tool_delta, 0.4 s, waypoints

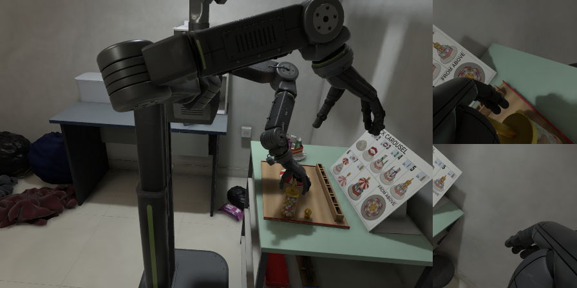R 250 199 491, 0 100 0, 100 0 -4, 81, tips 13 -10 103, 18 89 104, 3 90 105, -11 90 102, -24 88 86. L 302 592 829, 0 100 0, -95 0 31, 67, tips 13 1 104, 20 -78 105, 5 -80 105, -9 -34 55, -18 -33 50. Base. Camera 720, 2 45 89, 100 -5 0

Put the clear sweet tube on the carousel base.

R500500500 L499500514500500500485t500492500i500507500m500508500r500500500l500500500 B500500500
